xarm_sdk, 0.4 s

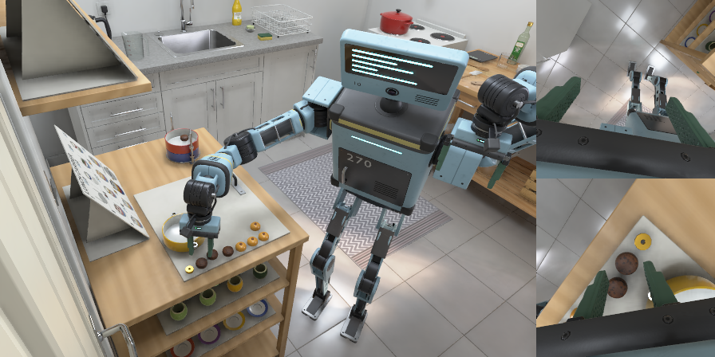R 668 -315 74, 13 6 -99, 47 -88 0, 46. L 341 266 435, 0 0 -100, 0 -100 0, 110. Base. Camera 1240 226 970, -69 -39 -62, -53 84 6
right.set_servo_cartesian([667.7, -314.9, 73.6, 179.9, -8.2, 27.9])
right.set_gripper_position(355)
left.set_servo_cartesian([341.0, 265.7, 434.6, 179.9, -0.1, 0.1])
left.set_gripper_position(850)
base.move(0.0, 0.0, 0.0)

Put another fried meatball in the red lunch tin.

right.set_servo_cartesian([667.5, -316.0, 36.3, 180.3, -8.4, 28.4])
left.set_servo_cartesian([341.0, 265.6, 434.6, 179.9, -0.1, 0.1])
base.move(0.0, -0.2, 0.0)
